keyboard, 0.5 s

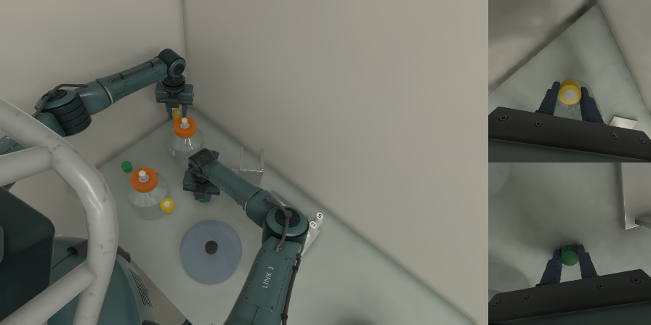R -34 834 401, 0 100 0, 99 0 -10, 27. L -139 721 650, 0 100 0, 100 0 1, 35. Base. Camera 846, 10 83 55, 99 -12 0

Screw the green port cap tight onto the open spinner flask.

R> a2 r81 w6 i1 q1 x27 L> x35
